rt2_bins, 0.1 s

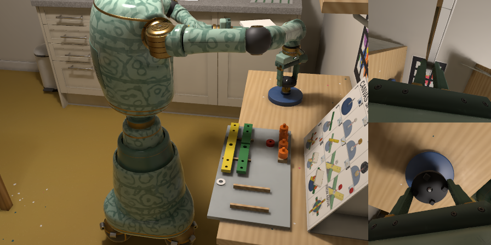R 571 -249 84, 0 0 -100, -96 -26 0, 75. L 539 73 175, 94 -35 -3, 3 0 100, 15. Base. Camera -225 -1453 870, 23 79 -57, 95 -31 -5

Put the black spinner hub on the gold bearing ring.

0 128 128 123 128 128 128 106 128 128 128 128 128 128 238 128 128 128
